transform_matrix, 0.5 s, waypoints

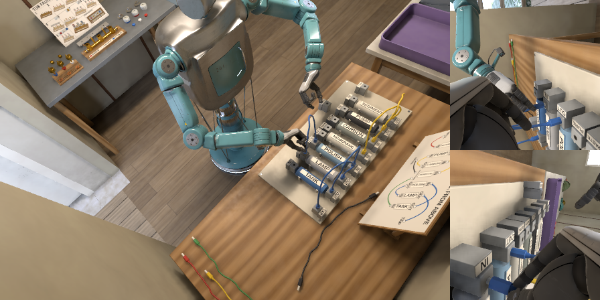R 599 -41 109, 75 14 -64, -19 98 0, 0, tips 15 37 125, 16 54 126, 7 44 72. L 518 139 168, 76 -15 -63, 18 98 -1, 18, tips 15 -24 124, 15 -70 126, 6 -43 74. Base. Camera 877 -517 1147, -46 21 -87, 69 70 -20
right matrix: -0.629 -0.188 0.754 0.599 -0.123 0.982 0.143 -0.041 -0.768 -0.003 -0.641 0.109; gripper: 0.000; thumb: 0.015 0.037 0.125; index: 0.016 0.054 0.126; middle: 0.007 0.044 0.072
left matrix: -0.618 0.184 0.764 0.518 0.109 0.983 -0.149 0.139 -0.778 -0.009 -0.628 0.168; gripper: 0.018; thumb: 0.015 -0.024 0.124; index: 0.015 -0.070 0.126; middle: 0.006 -0.043 0.074
base: 0.000 0.000 0.000

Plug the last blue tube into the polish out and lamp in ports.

right matrix: -0.629 -0.188 0.754 0.598 -0.123 0.982 0.142 -0.041 -0.767 -0.004 -0.641 0.103; thumb: 0.016 0.050 0.120; index: 0.018 0.042 0.121; middle: 0.007 0.044 0.067
left thumb: 0.015 -0.023 0.124; index: 0.015 -0.069 0.125
